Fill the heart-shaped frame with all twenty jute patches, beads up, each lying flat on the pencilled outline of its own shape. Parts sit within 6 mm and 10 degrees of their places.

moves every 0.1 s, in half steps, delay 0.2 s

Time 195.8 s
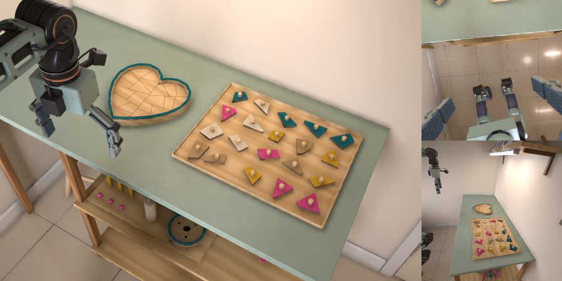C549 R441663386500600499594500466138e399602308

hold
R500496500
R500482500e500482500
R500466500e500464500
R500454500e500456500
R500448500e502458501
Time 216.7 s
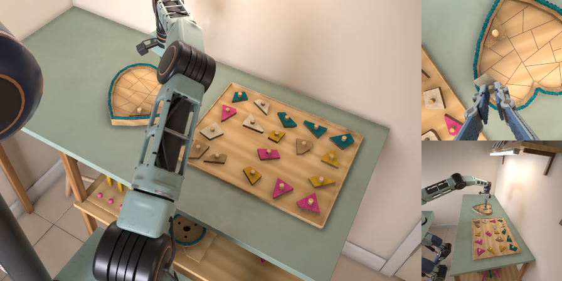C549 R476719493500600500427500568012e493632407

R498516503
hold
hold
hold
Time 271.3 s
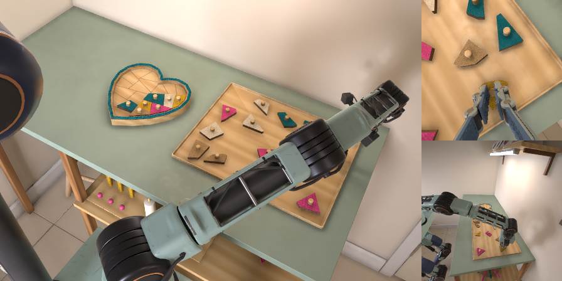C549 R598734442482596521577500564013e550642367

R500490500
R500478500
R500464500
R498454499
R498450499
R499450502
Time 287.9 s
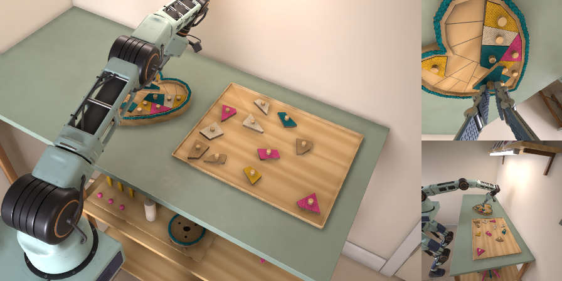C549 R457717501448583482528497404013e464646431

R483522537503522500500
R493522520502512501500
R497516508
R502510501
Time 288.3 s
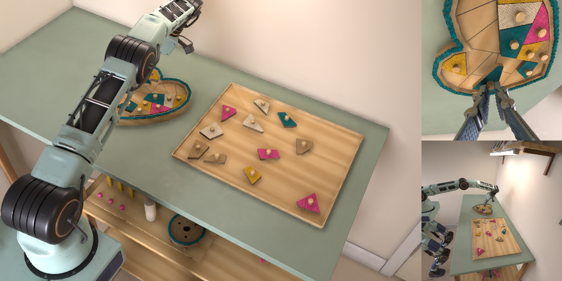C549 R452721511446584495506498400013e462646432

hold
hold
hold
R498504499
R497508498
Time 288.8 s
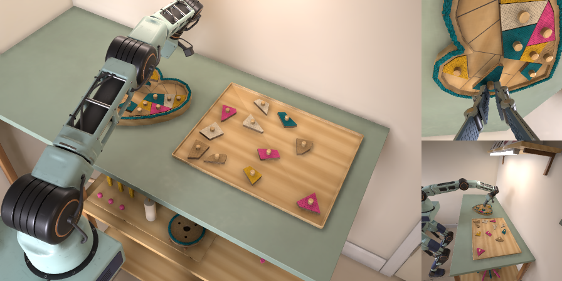C549 R452723511445584496505498400013e462647432

R497514498
R497516498
R498518499
R500516500
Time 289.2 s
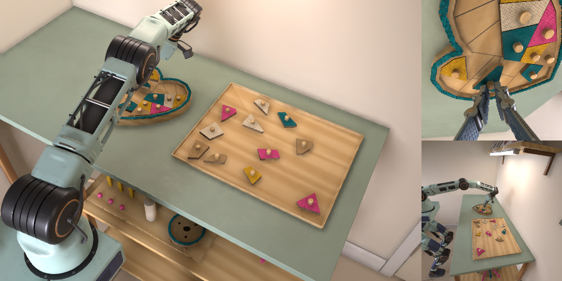C549 R451725511445584496505498400013e462646432

R500514500
R500514500
R500512500
R502510501
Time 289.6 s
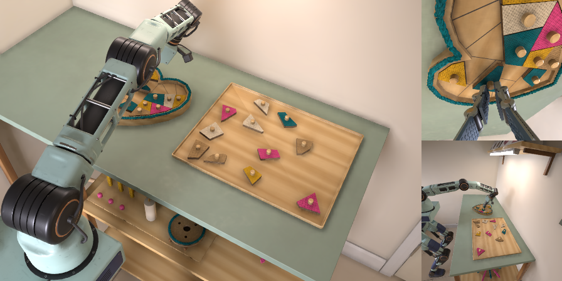C549 R451728511445584496505498400013e462648433

hold
hold
R500504500500500500510
R500504500500500500509
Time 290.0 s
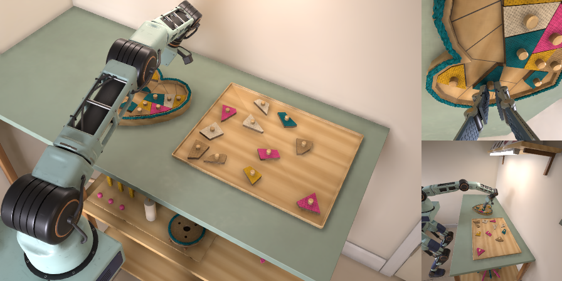C549 R451730511445584496505498400013e462649433

hold
hold
R502498501
R502490501
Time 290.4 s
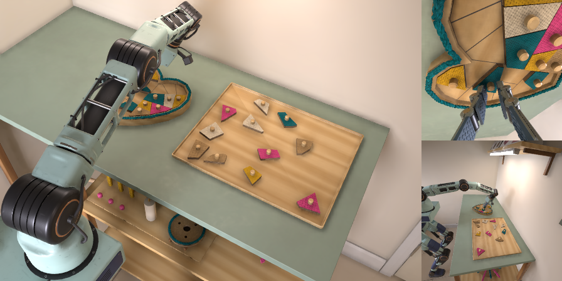C549 R451730511445583496505498400022e462649433

R500480500
R502468497
R510462493501502498504
R528460485500502493500
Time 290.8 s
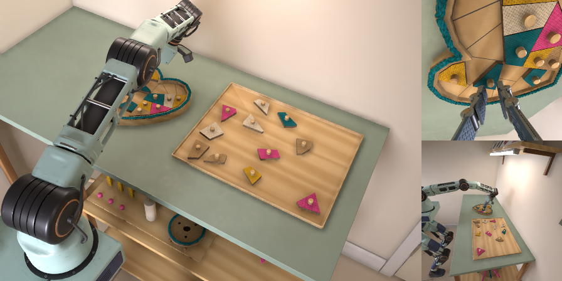C549 R451727511445584496505498400022e462648433

R545464478500504490500
R569478469501506486500
R589490458500508480500
R601496452499510477500
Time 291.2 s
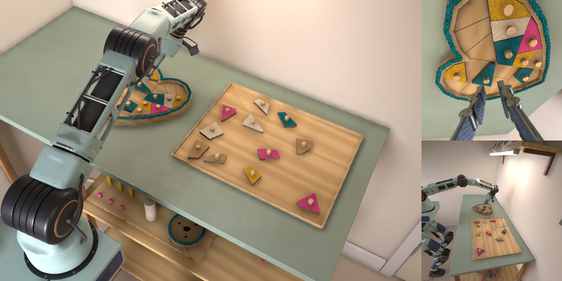C549 R458719507450587498502499400026e463638429

R608498449500510476500
R612500447499510474500
R611500449498510476500
R613502449496510475500
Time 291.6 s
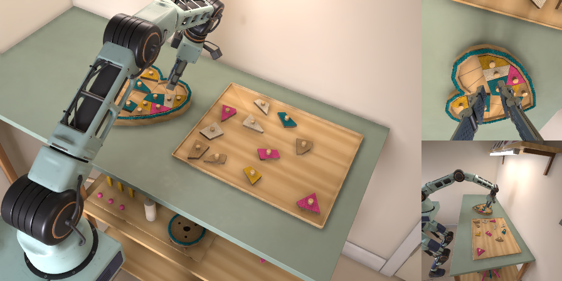C549 R481719497465594501495499400026e466626422

R613502449497510473500
R615500450497510473500
R616500448496510475500
R616502448496508475500
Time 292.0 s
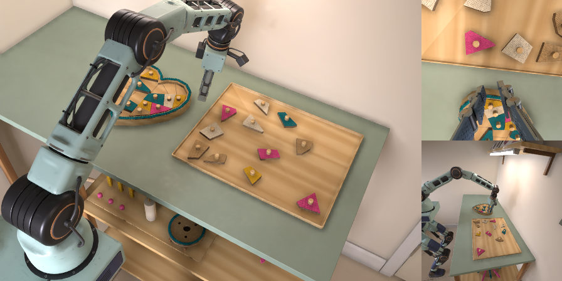C549 R506719486483599501487499401026e469621417

R615502450496510475500
R615500450494510474500
R616498448494510474500
R616498448493510475500
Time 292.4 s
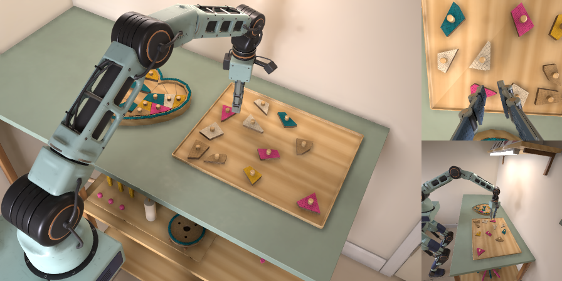C549 R531719474502600499479499402026e472620414

R616498448493510475500
R614500451493510475500
R608500452493510475500
R594508459494508478500
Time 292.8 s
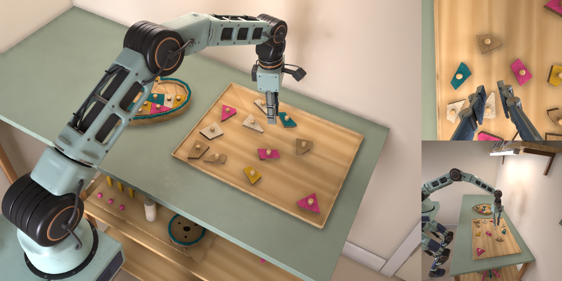C549 R556719463519598493472499404026e477624413

R577520469496506482500
R551530480497504488500
R532532486499502492500
R515528493
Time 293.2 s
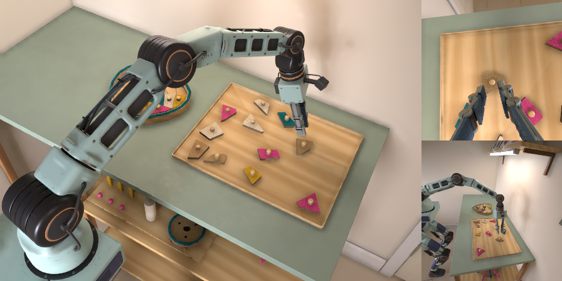C549 R575722455532594488467499406026e483631413

R504520498500500497500
hold
R499504502
hold
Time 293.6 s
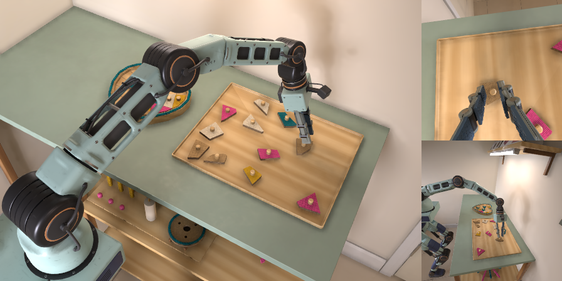C549 R578727453534593487466499406026e485635414

hold
R500506500
R502512501
R502520501
R500522500
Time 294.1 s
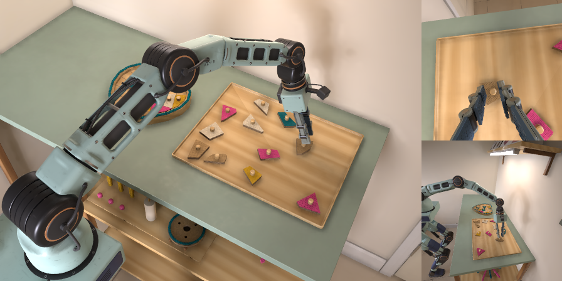C549 R578728454535593487466499406026e485636414

R500522500
R500520500
R500516500
R500508500
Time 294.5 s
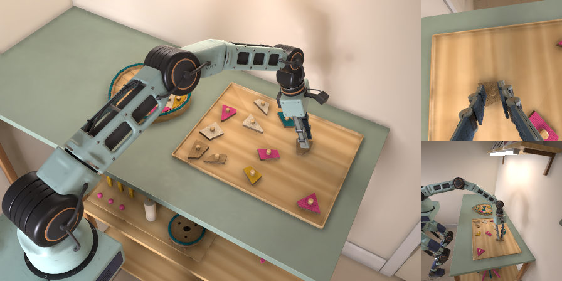C549 R578733454535593487466499406026e485638415

hold
R500500500500500500474
R500500500
hold
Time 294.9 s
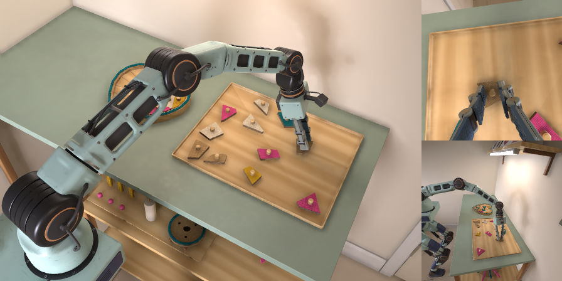C549 R578734454535593487466499406025e486639415

hold
hold
hold
hold
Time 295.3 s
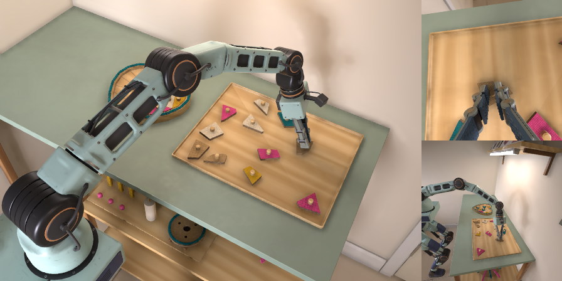C549 R578734454535593487466499406013e486639415

hold
R500488500
R499476502
R492460504500496500500
R481450509500490500500
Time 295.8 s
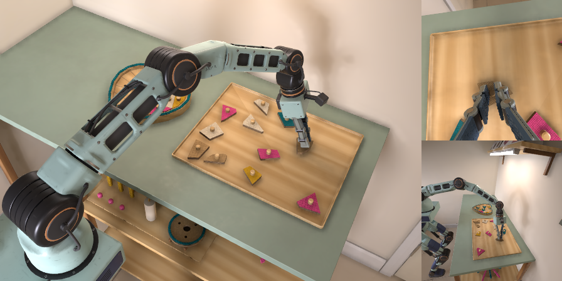C549 R578733454535593487466499406013e486639415

R460444521500480500500
R441448534499470502500
R419462548499458502500
R403478556499448502500
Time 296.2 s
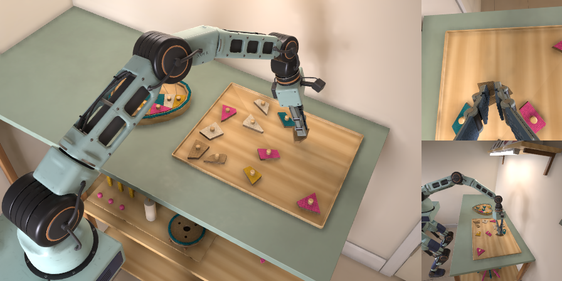C549 R572722457536593491477500403013e481629414

R390490564500442500500
R386496566499440502500
R386500566499438502500
R389500565500440503500
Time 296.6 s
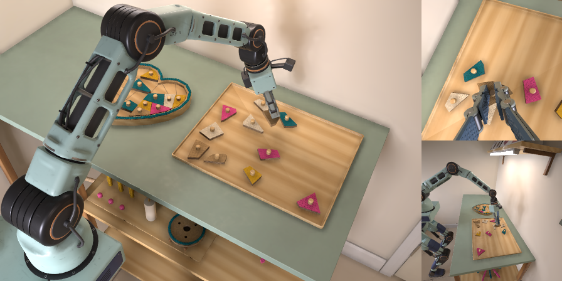C549 R551717470537593506517499402013e469614412

R387500564500438503500
R389500565500438500500
R389502565500438500500
R385502568500438503500
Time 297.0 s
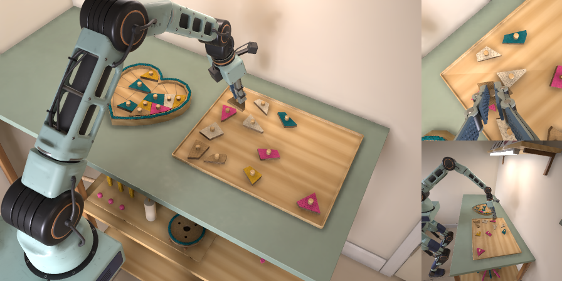C549 R526717484530593521560499420013e462606408

R391500567500440503500
R388500567500438503500
R388502567500438500500
R388502567500438500500
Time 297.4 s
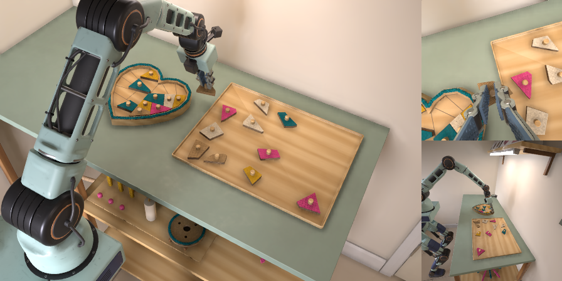C549 R501717499517593532589499455013e460604407

R388502567500438503500
R389500568502438501500e520538527
R391500567502440501500
R393500563502442501500
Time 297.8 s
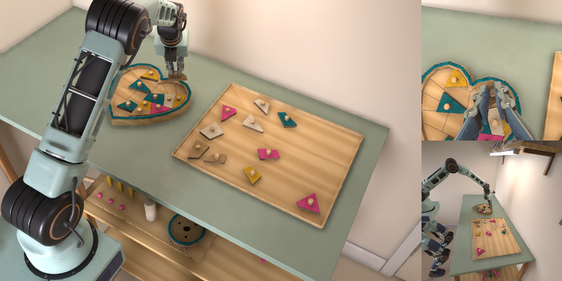C549 R477717514500593536600500501013e462609410

R405504557502448501500
R423510546502458501500
R447518533502470501500
R469524519502482501500
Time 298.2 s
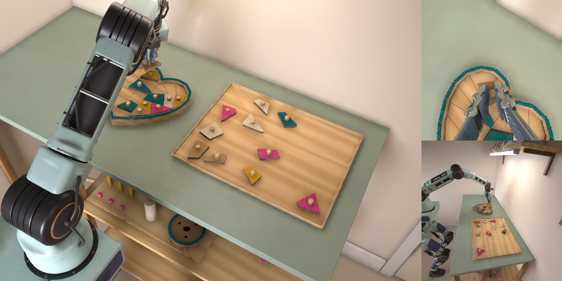C549 R455718526485593533591500541013e463620419

R486522509
R495516504
R500510500500500500500
R500504500
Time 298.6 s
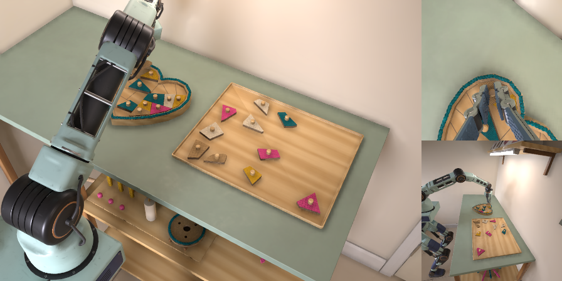C549 R449722530481593532586500551013e462627424

hold
hold
R500502500
R499506502500498500500
R499512502
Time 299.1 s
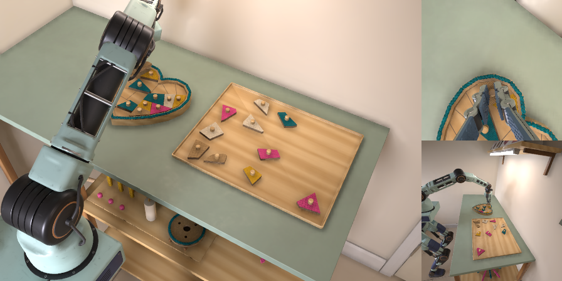C549 R449723530481593532586500551013e462628425

R499514502
R499516502
R500516500
R500516500
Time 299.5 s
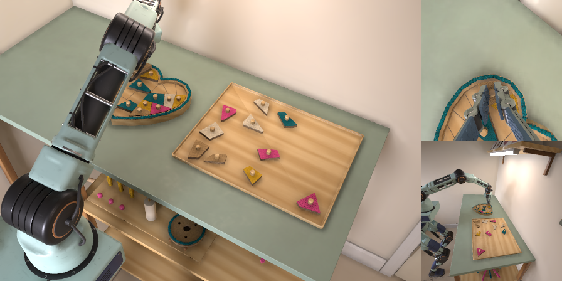C549 R448726531480593531585500552013e462629425

R500514500
R500512500
R500508500
hold
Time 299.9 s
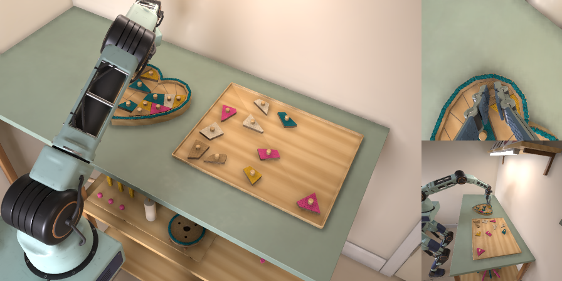C549 R448729531480593531585501552013e463631426

R500502500
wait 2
R500502500500500500510
R500502500500500500509
hold
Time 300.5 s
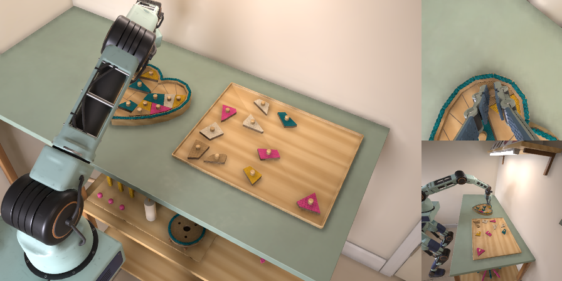C549 R448730531480593532585501552013e463631426

hold
R500494500
R500486500
R503474500
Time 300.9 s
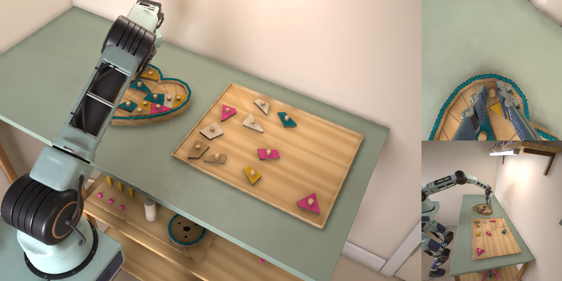C549 R448730531480593531585501552022e463631426

R506462495498500499500
R517458487497496498504
R531462473492492497500
R554472460487488493500
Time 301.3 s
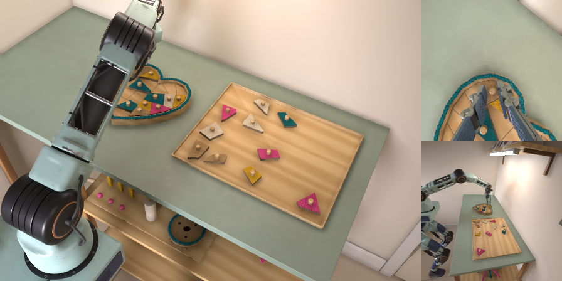C549 R449724530481593531585500552022e463629425

R574486445484484488500
R590496437481480486500
R603500432480478483500
R611504432478476482500
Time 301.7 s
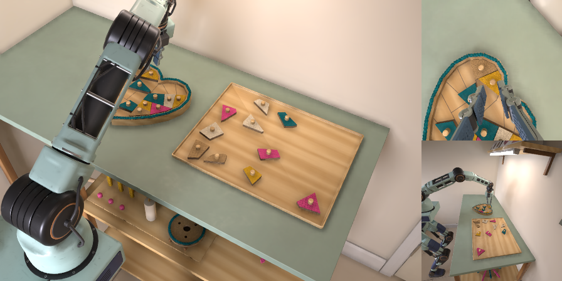C549 R462719520485597520579500561026e466625422

R612504433480476480500
R614502437481478479500
R616500441481478479500
R620500446482476477500
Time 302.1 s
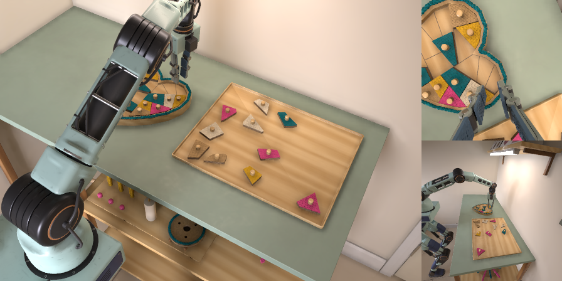C549 R486719505496600504567500574026e471626419

R622500450483476476500
R622498454485478477500
R625498457486478475500
R627498461487478473500
